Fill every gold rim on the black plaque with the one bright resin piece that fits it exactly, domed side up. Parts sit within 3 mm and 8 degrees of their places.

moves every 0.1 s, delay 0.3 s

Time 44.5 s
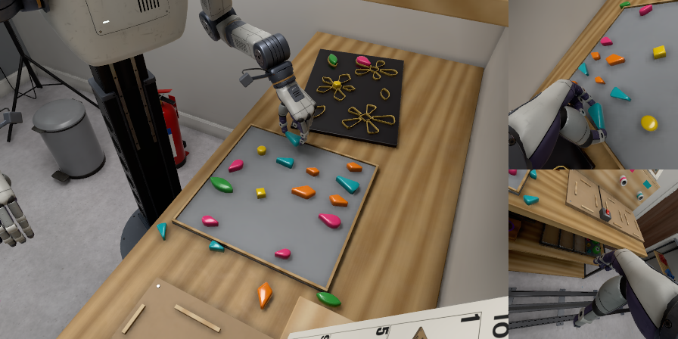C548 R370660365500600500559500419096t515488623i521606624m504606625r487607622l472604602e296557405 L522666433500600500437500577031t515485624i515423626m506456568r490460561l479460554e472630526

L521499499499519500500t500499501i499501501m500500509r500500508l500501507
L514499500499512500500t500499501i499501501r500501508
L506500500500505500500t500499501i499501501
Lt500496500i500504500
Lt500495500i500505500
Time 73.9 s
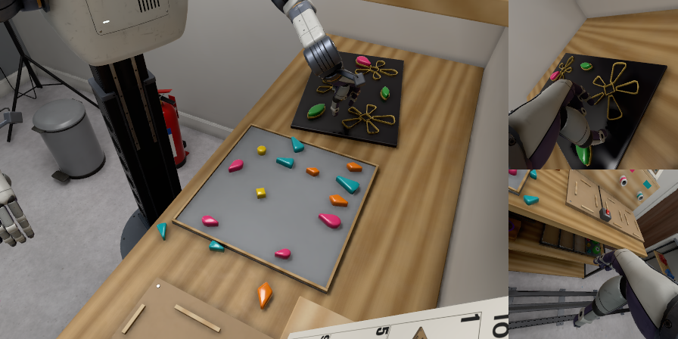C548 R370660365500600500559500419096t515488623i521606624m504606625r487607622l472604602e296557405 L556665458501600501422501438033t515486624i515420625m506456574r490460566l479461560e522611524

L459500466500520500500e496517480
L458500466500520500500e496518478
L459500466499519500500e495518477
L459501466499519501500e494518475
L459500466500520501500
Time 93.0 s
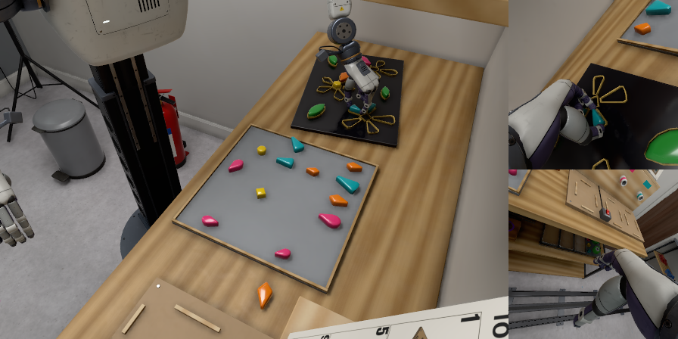C548 R370660365500600500559500419096t515488623i521606624m504606625r487607622l472604602e296557405 L571673469500600499432501573018t515477624i515432625m507455563r490457556l478458551e541554527

Lt500503500i500496500
Lt500504500i500494500
hold
Lt500501500
Li500494501
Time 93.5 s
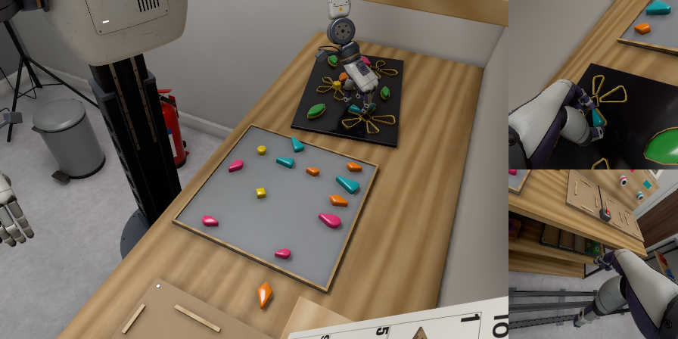C548 R370660365500600500559500419096t515488623i521606624m504606625r487607622l472604602e296557405 L571673469501600499432501573021t515479624i515431625m507455563r490457556l478458551e541554527

L500502500i500494501
L500498500i499493501
L499492499i499492501
L496486495500502500500i500496500m500501503r500501502l500501501
L490483489501505500500t501496500i501505500m499501511r500503511l501503509
L480485479500506500500t501495499i501506499r500503510
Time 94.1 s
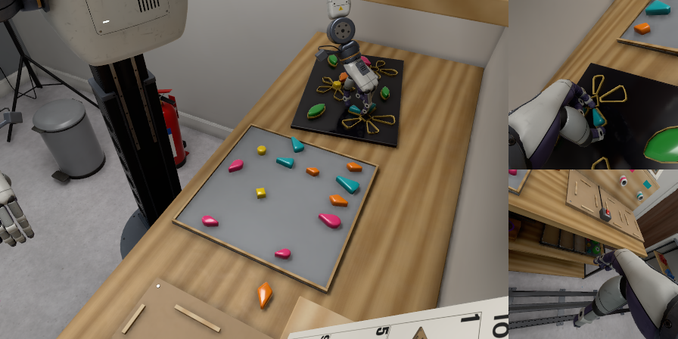C548 R370660365500600500559500419096t515488623i521606624m504606625r487607622l472604602e296557405 L571672469500600499432501573026t514481624i514425625m507455563r490457556l478458551e541554527

L472489470500507500500t500496500i500504500
L467493463500508500500t500498500i500502500
L464497459500508500500t500495499i500506499m500500499r500500498l500499499
L463499459500507500500t501500500i500502500m500500501r500500501l500499500
L463500459500507501500t500496499i500506499m500500499r500500499l500500499
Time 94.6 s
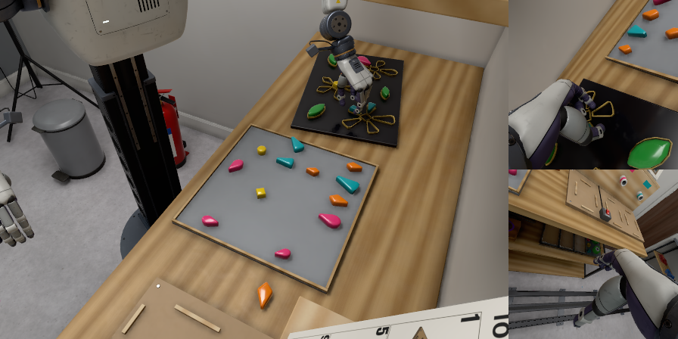C548 R370660365500600500559500419096t515488623i521606624m504606625r487607622l472604602e296557405 L561665460501600500439500579019t515477624i515428625m506457573r490460566l479461559e541549526

L463500459500508500500t500501500i500500501m500500501r500500501l500500501
L463500459500508500500t500502501i500499501
L463500458500508500500t500503501l500500501
L463500458500508500500i500499500e497553488
L463500458500508500500
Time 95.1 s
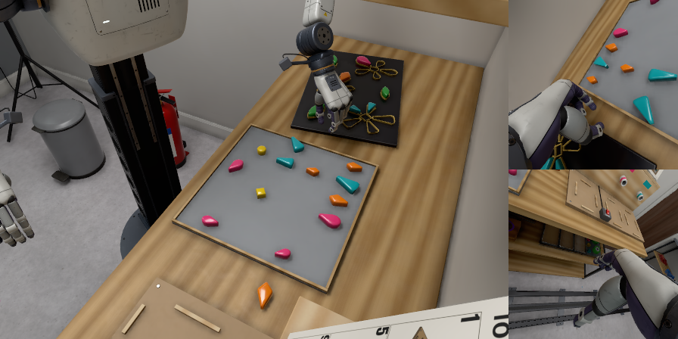C548 R370660365500600500559500419096t515488623i521606624m504606625r487607622l472604602e296557405 L542665439500600500450500587015t515474623i515432625m506457573r490460565l479461559e542563525

L464500459500507500500
L463500459499507500500
L462500458499508500500
L462501458500508500500
L463503459500508500500
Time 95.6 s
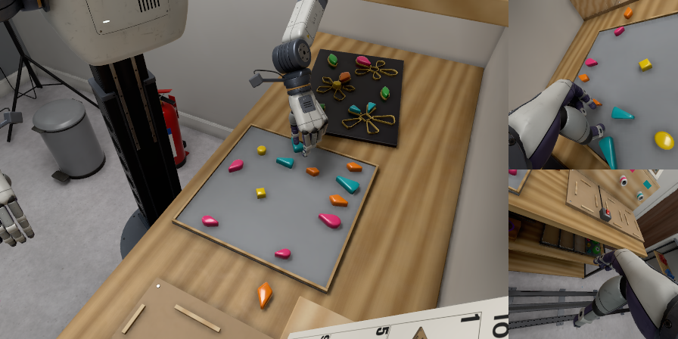C548 R370660365500600500559500419096t515488623i521606624m504606625r487607622l472604602e296557405 L523665418500600501462499592018t515476624i515430626m506457574r490460566l478461560e540591518

L466506463500507500500
L469508466500507500500e489529462
L478508475500506500500
L486506484499505500500
L493504493499503500500
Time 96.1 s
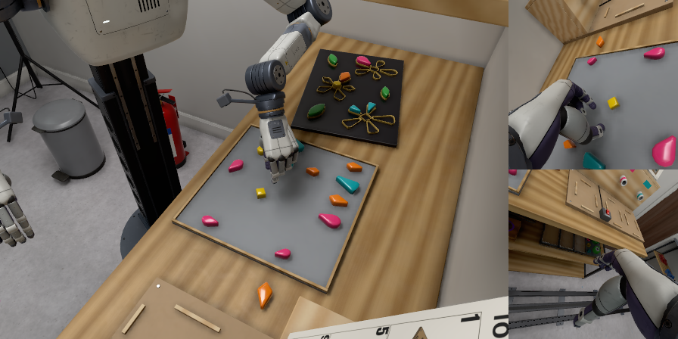C548 R370660365500600500559500419096t515488623i521606624m504606625r487607622l472604602e296557405 L504667398500600500475500597018t515476624i515430626m506457574r490460566l478461560e534614499

hold
hold
hold
hold
L501507500
L501513500t500495500i500506500
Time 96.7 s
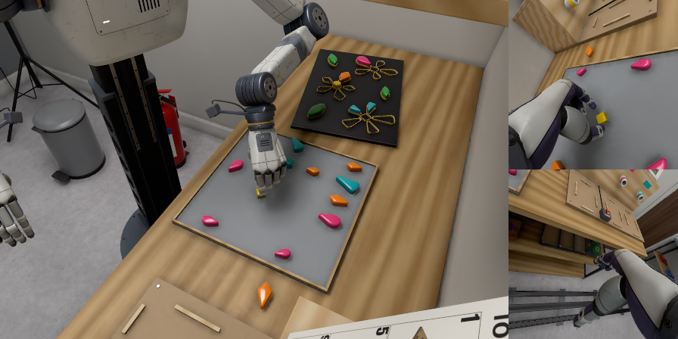C548 R370660365500600500559500419096t515488623i521606624m504606625r487607622l472604602e296557405 L498669392500600500481500598018t515476624i515430626m506457574r490460566l478461560e531620491

L500514500
L500510500t500495500i500506500
L500506500t500496500i500506500
L500504500t500496500i500506500
Li500506500
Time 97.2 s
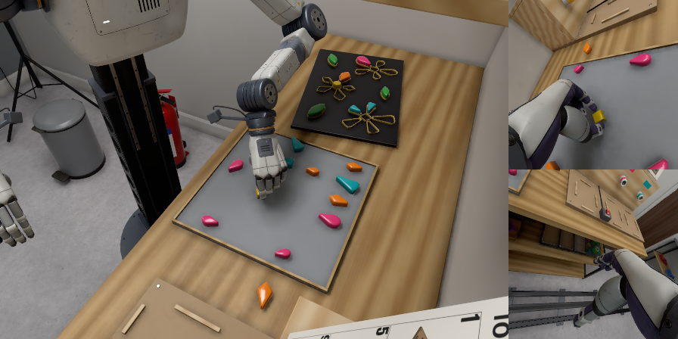C548 R370660365500600500559500419096t515488623i521606624m504606625r487607622l472604602e296557405 L498673392500600500481500598012t515473624i516434626m506457574r490460566l478461560e530621491

Lt500498499i500504498
Lt500494498i501508497m500500498r500500498l500500498
L500500500t501492498i502509497m500500497r500500497l501500497
L500494500t500490498i501508498
L501487500500501500500t501491498m500500497r500500497l501499497
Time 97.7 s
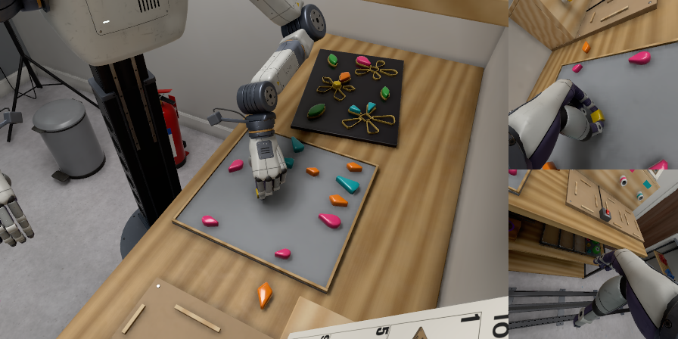C548 R370660365500600500559500419096t515488623i521606624m504606625r487607622l472604602e296557405 L498675392500600500481500598008t515471624i515438626m506457574r490460566l478461560e530621491

L507481502500505500500m500500497r500500497
L514479505500510500500m500500497l500500498
L529482510500514500500m500500497r500500497l500500498
L540487515500517500500
L548492521500518500500m500500497r500499497l500499498
